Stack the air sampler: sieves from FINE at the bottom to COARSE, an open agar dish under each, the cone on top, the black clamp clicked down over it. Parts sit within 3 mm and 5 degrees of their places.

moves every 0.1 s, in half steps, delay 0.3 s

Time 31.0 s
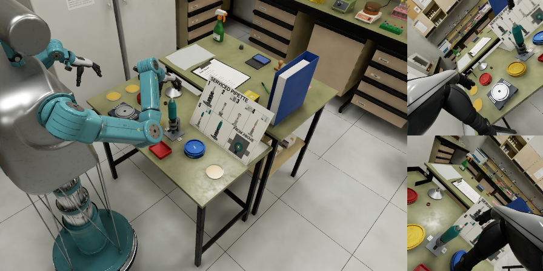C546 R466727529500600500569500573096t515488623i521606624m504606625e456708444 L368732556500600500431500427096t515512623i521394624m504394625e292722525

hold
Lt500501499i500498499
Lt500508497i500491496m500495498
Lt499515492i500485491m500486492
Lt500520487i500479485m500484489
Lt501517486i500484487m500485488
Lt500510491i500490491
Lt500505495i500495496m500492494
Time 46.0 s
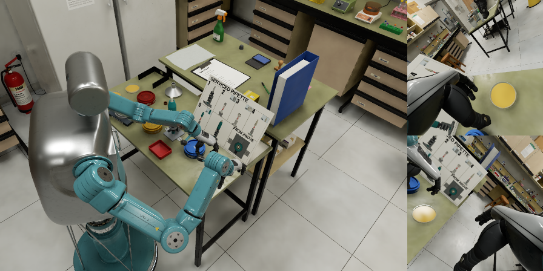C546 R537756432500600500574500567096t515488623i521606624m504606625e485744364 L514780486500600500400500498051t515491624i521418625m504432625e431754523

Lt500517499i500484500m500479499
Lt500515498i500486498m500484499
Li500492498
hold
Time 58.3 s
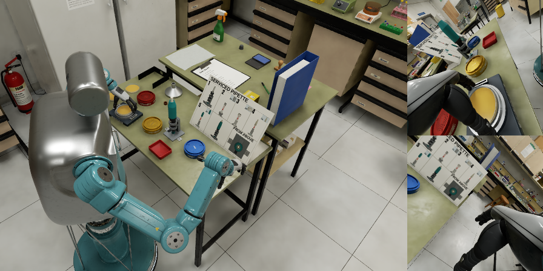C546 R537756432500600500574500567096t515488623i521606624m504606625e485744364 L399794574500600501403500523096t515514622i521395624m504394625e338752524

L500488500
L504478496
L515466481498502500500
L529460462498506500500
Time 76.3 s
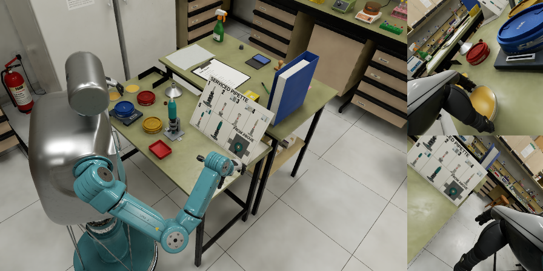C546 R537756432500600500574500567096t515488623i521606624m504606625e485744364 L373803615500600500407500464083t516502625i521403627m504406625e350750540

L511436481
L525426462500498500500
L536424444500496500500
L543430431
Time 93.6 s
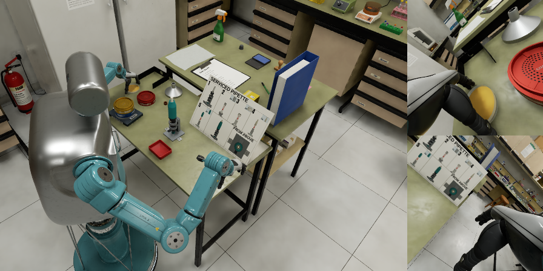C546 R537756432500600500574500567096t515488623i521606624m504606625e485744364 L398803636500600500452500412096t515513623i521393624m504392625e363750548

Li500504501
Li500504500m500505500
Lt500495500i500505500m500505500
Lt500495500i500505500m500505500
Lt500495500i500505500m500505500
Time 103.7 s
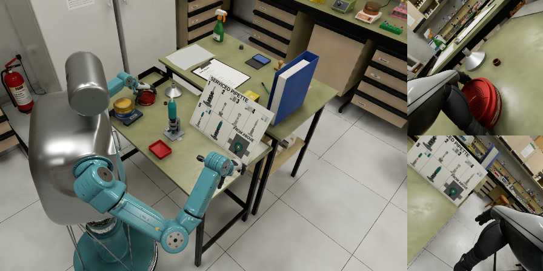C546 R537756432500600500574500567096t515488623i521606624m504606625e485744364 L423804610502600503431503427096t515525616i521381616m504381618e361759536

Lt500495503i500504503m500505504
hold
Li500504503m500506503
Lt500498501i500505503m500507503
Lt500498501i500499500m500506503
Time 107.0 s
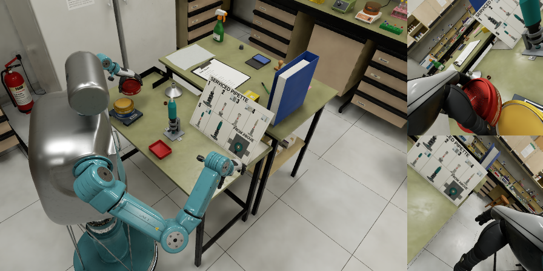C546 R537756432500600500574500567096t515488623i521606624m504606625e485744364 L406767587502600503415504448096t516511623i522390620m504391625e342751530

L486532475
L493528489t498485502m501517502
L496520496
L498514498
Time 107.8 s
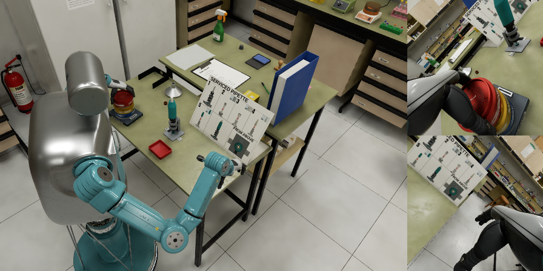C546 R537756433500600500574500567096t515488623i521606624m504606625e485744364 L398777574502600502415502448096t516510623i522389620m504390625e336755510

L500500500498500500500
L498504500496500502500t497486502m501518502
L498508500496500502500
L498510500
L500510500
L500508500
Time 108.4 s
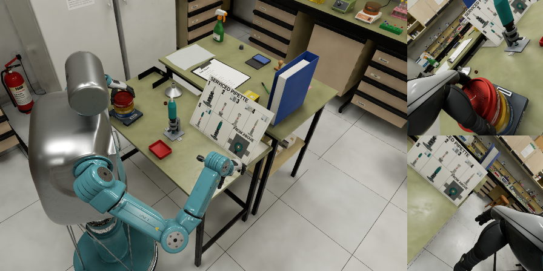C546 R537756433500600500574500567096t515488623i521606624m504606625e485744364 L398777574501600500415501448096t516510623i522389620m504390625e336755511

L500508500
L500510500
L500510498
L500508498
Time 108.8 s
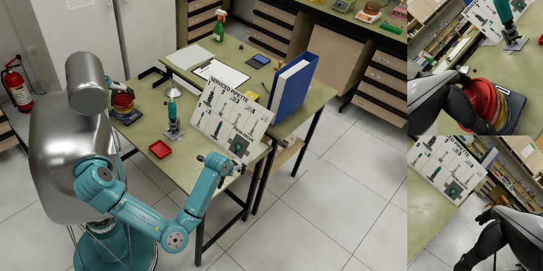C546 R537756433500600500574500567096t515488623i521606624m504606625e485744364 L398780574501600499415500448096t515510623i522389620m504390625e336756510

L500504500
Lm501519503
hold
hold
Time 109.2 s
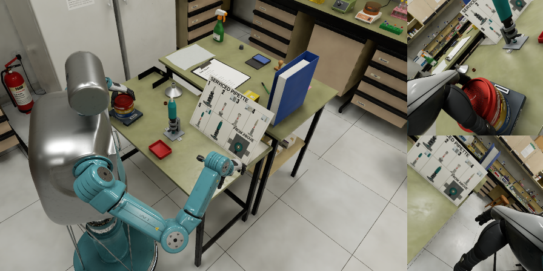C546 R537756433500600500574500567096t515488623i521606624m504606625e485744364 L398782574501600499415500448096t515510623i522389620m504390625e337756509

Lt499493501i499505502m500510501
Lt500499500i500500501m500500499
Lt500501500i500499499m500499499
Lt500502500i500500499m500499499
Lt500502500i500499499m500499499
Lt500502500i500498498m500498498
Lt500507497i500489493m500493495
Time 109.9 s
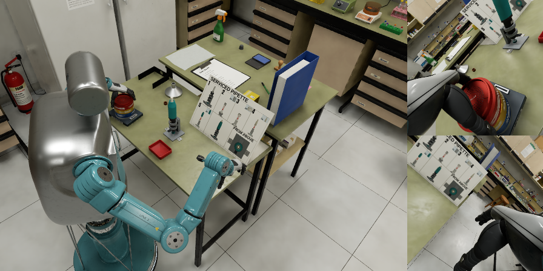C546 R537756432500600500574500567096t515488623i521606624m504606625e485744364 L398782574501600499415500448096t515512622i522387619m504388624e337756509

Lt500513492i500486490m500492493
Lt505513490i499490493m500496496
Lt499505496i499497498
Lt499499500i500502502
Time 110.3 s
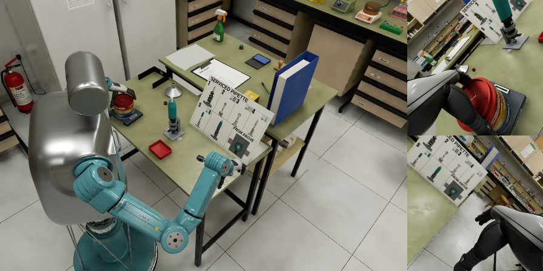C546 R537756432500600500574500567096t515488623i521606624m504606625e485744364 L398782574501600499415500448096t515519620i522380614m504383620e337756509

Lt497496502i500503503
Li500504503
Li500504503
Li500504503
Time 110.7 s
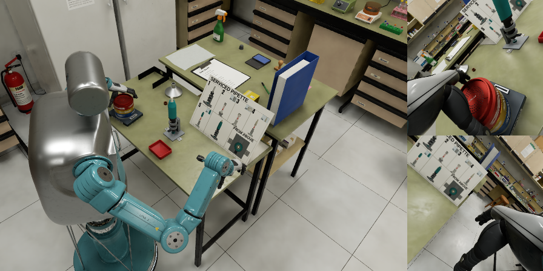C546 R537756432500600500574500567096t515488623i521606624m504606625e485744364 L398782574501600499415500448096t516526615i521375611m504381618e337756509

Li500504503
L500498500i500503503
L502490500
L504478504
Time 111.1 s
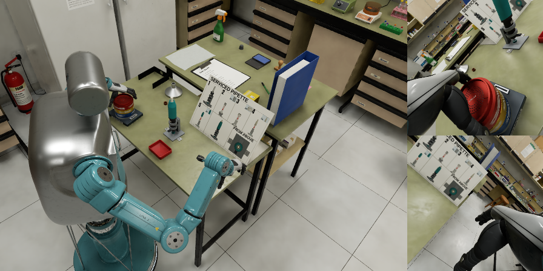C546 R537756432500600500574500567096t515488623i521606624m504606625e485744364 L398782574501600499415500448096t515524616i521379615m504381618e337756509

L515464515500498500500i500501500
L532452528500496500500
L553454544500490500500
L568462557500484500500t500499501i500503502m500503502
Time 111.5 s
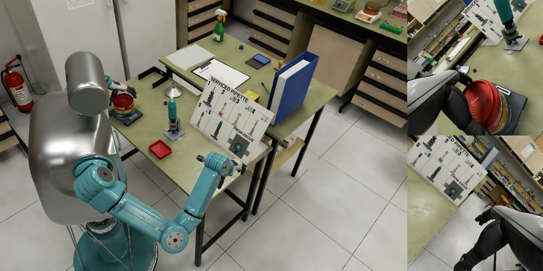C546 R537756432500600500574500567096t515488623i521606624m504606625e485744364 L399779575501600499415500447096t515524616i521382617m504381618e337756511

L576472566500482500500t500492505i500509506m500508506
L577480568500484500500t500488507i500512507m500512507
L579484568502484500500i500513506m500513505
L579486570502484500500t500493503i500514503m500513502
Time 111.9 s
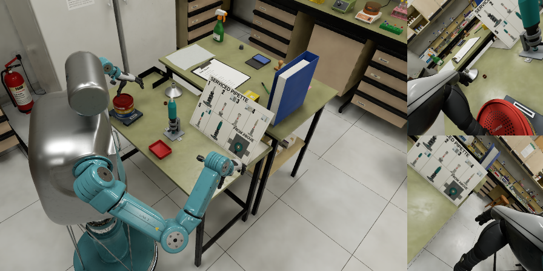C546 R537756432500600500574500567096t515488623i521606624m504606625e485744364 L411770585501600499420500440096t515524617i521384618m504383619e342754526

L581490570502484498500t500491502m500511500
L581496568502484498500t500489501i500509500m500512500
L581504568502484498500i500511500m500513501e573474551
L579510568502482498500t500493500i500513500m500513501e579476544
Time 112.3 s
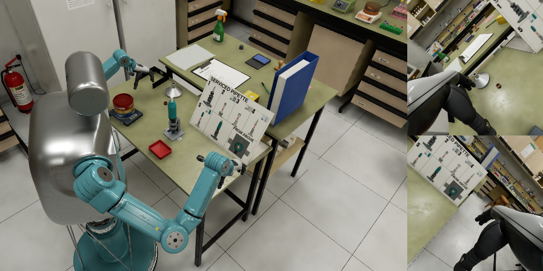C546 R537756432500600500574500567096t515488623i521606624m504606625e485744364 L428766600500600499428499431096t515512623i521401625m504399625e355748545

L579518568502480500500t500490500i500513500m500512500e586478534
L579522568502478500500t500487500i500512500m500512500
L576530564502478498500t500487500i500505500m500505500
L568536555502480498500t500488500i500505500m500505500
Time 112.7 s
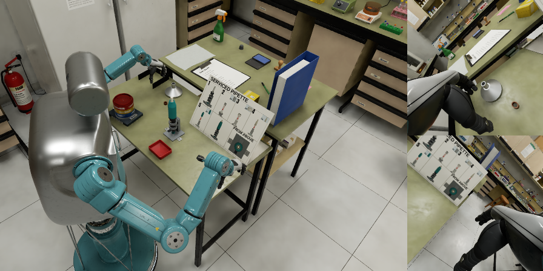C546 R537756433500600500574500567096t515488623i521606624m504606625e485744364 L445767615500600499438499422070t515500624i521415625m504415626e370742557

L553540538502486500500t500498500i500502500m500502500
L536540523502494500500t501493499i500508499m500506499
L521536512502498498500t500497500i500501500m500502500
L512528505t500494500i500503500m500502500
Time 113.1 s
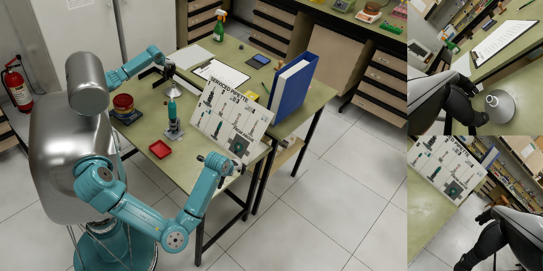C546 R537756433500600500574500567096t515488623i521606624m504606625e485744364 L459774628500600499451499413046t515485624i521424625m504424625e391738561

L506520500t501487498i500506499m500504499
L504514500t500500501i500498500m500499500
L502508500
Lt499506501
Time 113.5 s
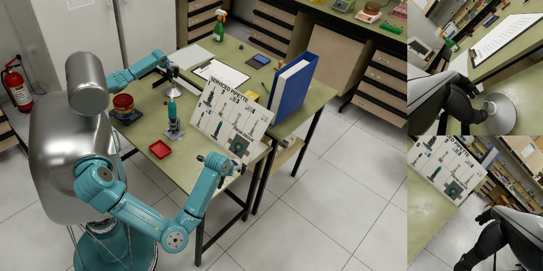C546 R537756433500600500574500567096t515488623i521606624m504606625e485744364 L463780631500600499453500412037t515480624i521428625m504427625e399738560

hold
hold
L500508500
L500518500
L500532498
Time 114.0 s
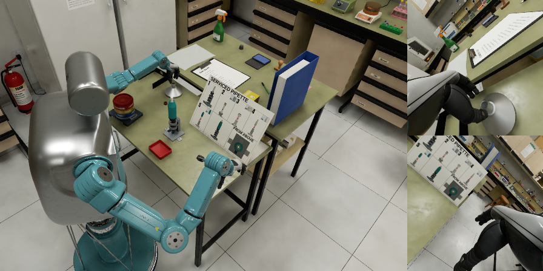C546 R537756432500600500574500567096t515488623i521606624m504606625e485744364 L464782631500600500452500412039t515480625i521426625m504426625e400738559

L500542498
L498538500
L500524500
L500510500
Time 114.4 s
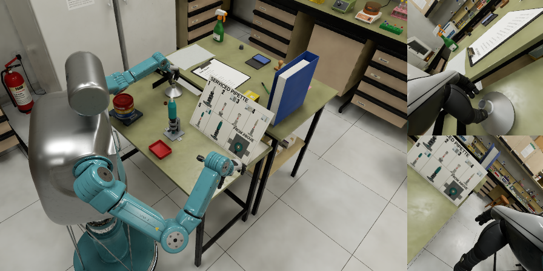C546 R537756432500600500574500567096t515488623i521606624m504606625e485744364 L464785631500600500452500412040t515481624i521426625m504426625e400739559

L500504500
hold
Lt500494500i500504500m500505500
hold
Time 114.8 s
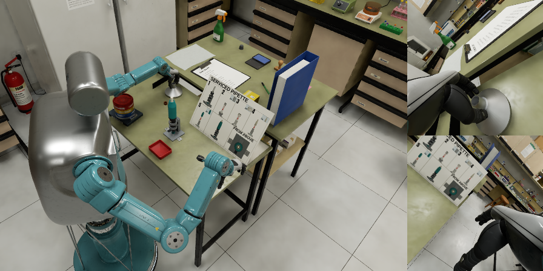C546 R537756432500600500574500567096t515488623i521606624m504606625e485744364 L463791631500600500452500412040t515481624i521426625m504426625e401741558

Lt500494500i500504500m500505500
Lt500495500i500504500m500505500
Lt500496500i500504500m500505500
Lt500496500i500504500m500505500
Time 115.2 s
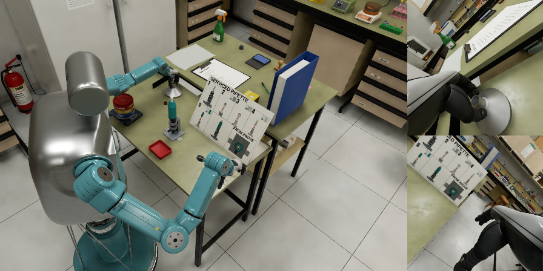C546 R537756432500600500574500567096t515488623i521606624m504606625e485744364 L463791631500600500452500412032t515477624i521429625m504430625e401741557

Lt500496500i500504500m500505500
Lt500501500i500504500m500505500
Li500504500m500500499
Lt500494499i500501500m500502499
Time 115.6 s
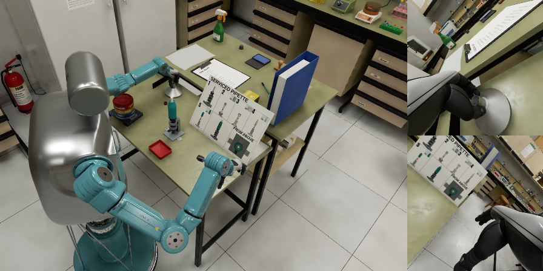C546 R537756432500600500574500567096t515488623i521606624m504606625e485744364 L463791631500600500452500412023t515472625i521433625m504435625e401741557

Lt501484496i500505498m500503498
Lt502478494i500509497m500506498
Lt501484495i500508497m500505498
Li499509497m501506498
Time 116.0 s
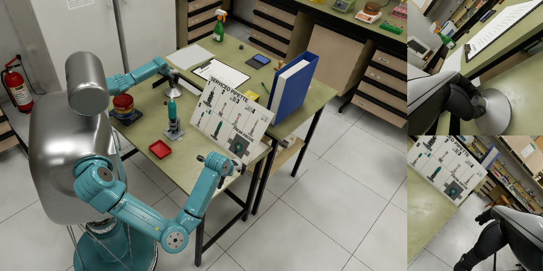C546 R537756432500600500574500567096t515488623i521606624m504606625e485744364 L463791631500600500452500412021t515472625i521437625m504437625e401741558

hold
Lt501487496
hold
L500492498
L498482498
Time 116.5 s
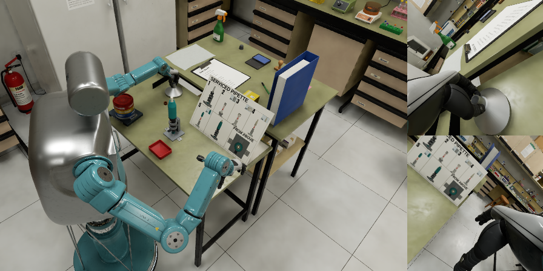C546 R537756433500600500574500567096t515488623i521606624m504606625e485744364 L463791631500600500452500412017t515469624i521436625m504437625e401741557

L490464493500502500500
L479446484500504500500
L462432471500512500500t501485495
L445428456500520500500t501483495i500511497m500507498
L434430445500524500500t501481493i500512496m500508497
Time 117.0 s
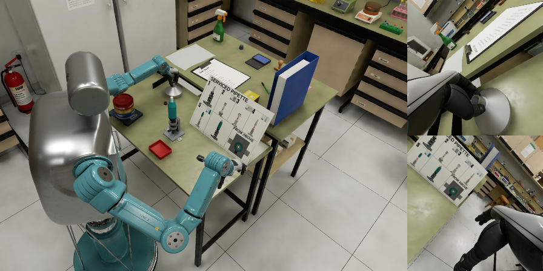C546 R537756433500600500574500567096t515488623i521606624m504606625e485744364 L463789630500600500452500412017t515469624i521436625m504437625e399741558

L430434439498522502500t501480493i499513496
L428440437498516502500
L426442437498512500500
L424444436498508500500
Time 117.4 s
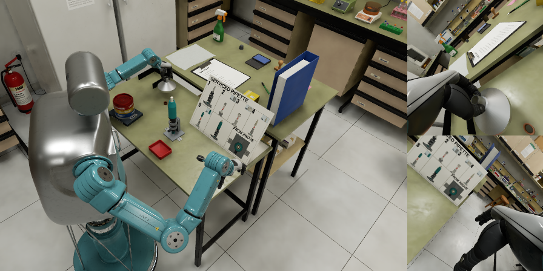C546 R537756433500600500574500567096t515488623i521606624m504606625e485744364 L452773622501600501442501419017t515469624i522436625m504438625e380740559

L424444436498506502500
L424448436498506502500
L422452434498510502500
L421460432498514502500
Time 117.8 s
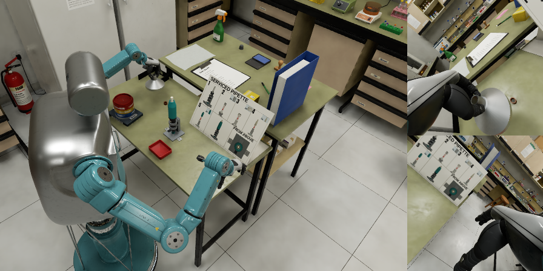C546 R537756432500600500574500567096t515488623i521606624m504606625e485744364 L436761608501600501434501425016t515468624i521436625m504437625e363741555

L419470430498518502500
L417484430496524502500e456520449
L417498432496530502500e438510437
L428510441498526500500e431498433
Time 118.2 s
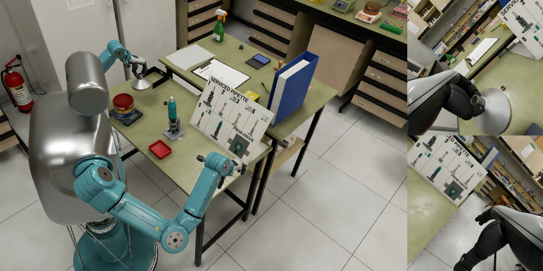C546 R537756433500600500574500567096t515488623i521606624m504606625e485744364 L420750593501600501429501430016t515468624i521436625m503437625e353745547

L447522456498516500500e446502438
L466530471498508502500
L483528487
L492522493
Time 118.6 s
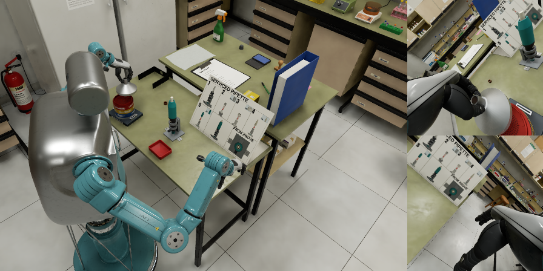C546 R537756433500600500574500567096t515488623i521606624m504606625e485744364 L403749579501600500417500444016t515468624i521436625m503437625e341748533

L496516498
L498510500
L500504500
hold
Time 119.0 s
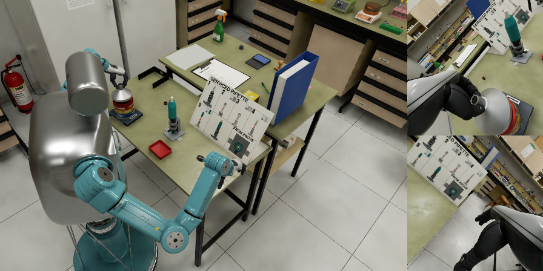C546 R537756433500600500574500567096t515488623i521606624m504606625e485744364 L399755575500600499415499447016t515468624i521436625m503437625e337750525

Lt503481494
hold
L500500500502500498500
L500502498506500498500
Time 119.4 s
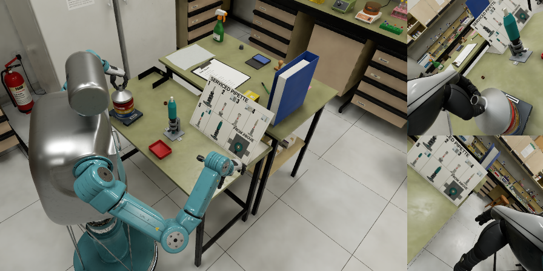C546 R537756433500600500574500567096t515488623i521606624m504606625e485744364 L398757575500600499415499447016t515468624i521436625m503437625e337751524

L500506498506500498500
L502508498
L500508500
L500510500
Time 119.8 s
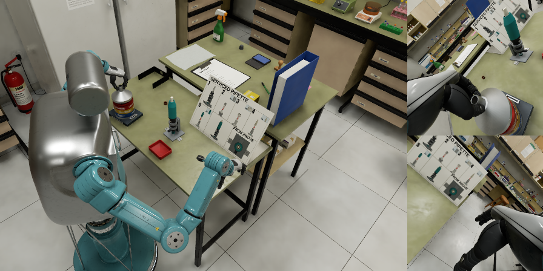C546 R537756433500600500574500567096t515488623i521606624m504606625e485744364 L398757575500600501415501447017t515468624i521436625m504438625e337752523

L500510500
L500508500
L500508500
L500508498
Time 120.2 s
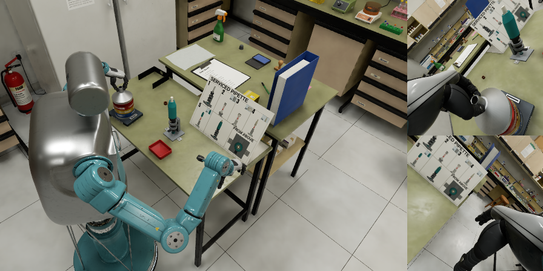C546 R537756433500600500574500567096t515488623i521606624m504606625e485744364 L399759575501600502415502447017t515468624i521436625m504438625e337753521

L500508498
L500506500502500500500
L500504500
hold
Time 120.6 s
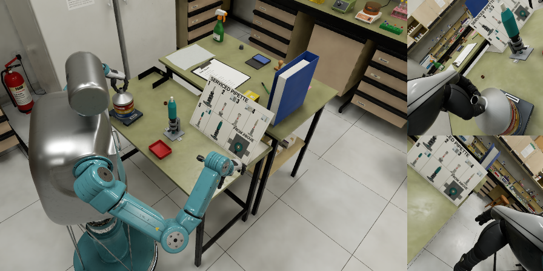C546 R537756433500600500574500567096t515488623i521606624m504606625e485744364 L399761575501600502415502447017t515468624i521436625m504438625e337753519

hold
Lt501486496i499510497m501506498
L500498500t500495499i500503499m500502499
Lt500501500i500499500m500499500
Lt500501500m500499500
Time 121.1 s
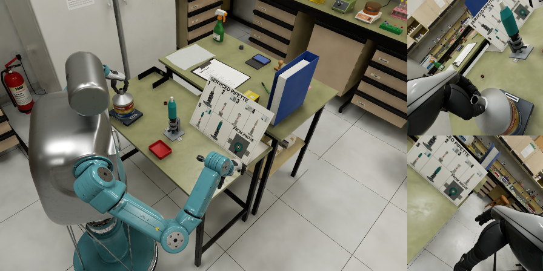C546 R537756433500600500574500567096t515488623i521606624m504606625e485744364 L399762575501600503415502447018t515469624i521436625m504437625e337754518

Lt500501500i500498500m500498500
Lt500502500i500498500m500498500
Lt500506500i500494500m500493500
Lt500510500i500492500m500491500
Lt500507500i500494500
hold
Lm501499500
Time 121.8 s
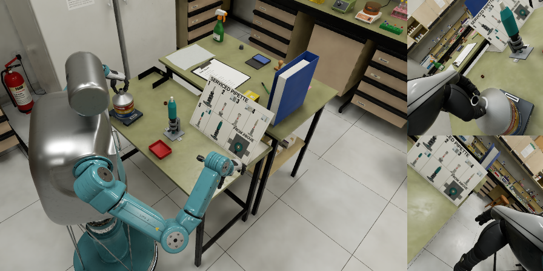C546 R537756432500600500574500567096t515488623i521606624m504606625e485744364 L399762575501600503415502447029t515474625i521431625m503431626e337754518

L500498500
L500488502
L498476504500498500500
L491462513500490500500
L486452523498482500500
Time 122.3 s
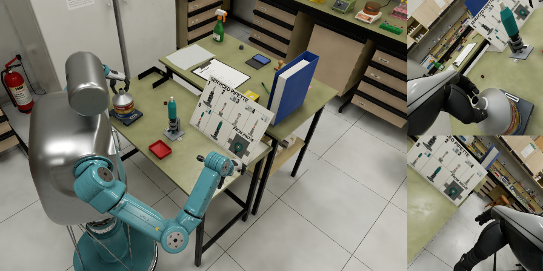C546 R537756432500600500574500567096t515488623i521606624m504606625e485744364 L399762575501600503415502447039t515480625i521426625m504426626e337754518

L486458527498474500500
L486470527500466500500t500496500i500502500m500504500
L484478527500462500500t500494500i500505500m500506500
L484480527500462500500t500494500m500506500
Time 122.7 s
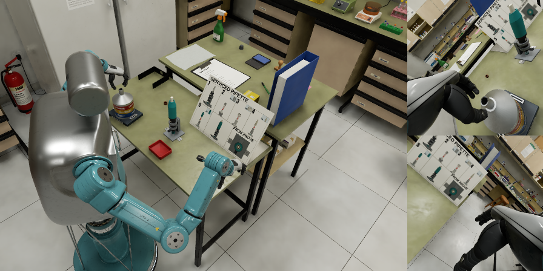C546 R537756432500600500574500567096t515488623i521606624m504606625e485744364 L397754577501600502419502442039t515480625i521426625m504426626e337751524

L484484531500462500500t500495500i500505500m500505500
L482484533500462500500t500499500i500502500m500501500e495480518
L479484535500462500500t501494499i500503500m500503499e485470517
L477486538500464500500t500499500m500501500e489472519
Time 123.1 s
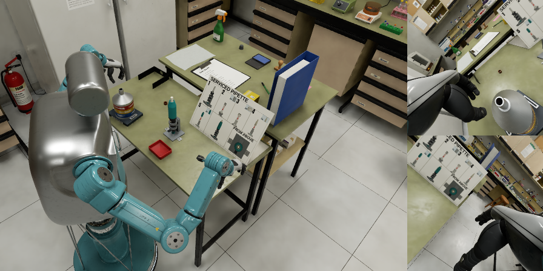C546 R537756432500600500574500567096t515488623i521606624m504606625e485744364 L394749583500600502437502422029t515475625i521430625m504431626e338748528

L475486544500464500500t500495499i500503499m500503499
L470486550500462500500t500501500i500501500m499500500
L464486562500462500500
L455488571500462500500m500499500
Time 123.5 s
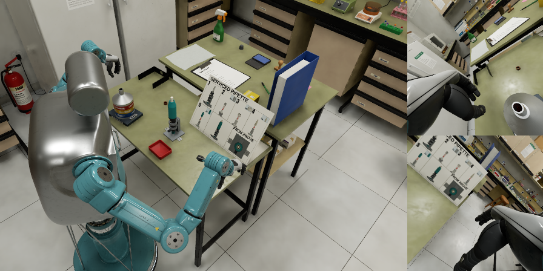C546 R537756432500600500574500567096t515488623i521606624m504606625e485744364 L389746591500600502461501408021t515470624i521434625m504435625e336743533

L448494580502462500500
L444500584502462500500
L446504578502464500500
L451506571502464502500e508474527
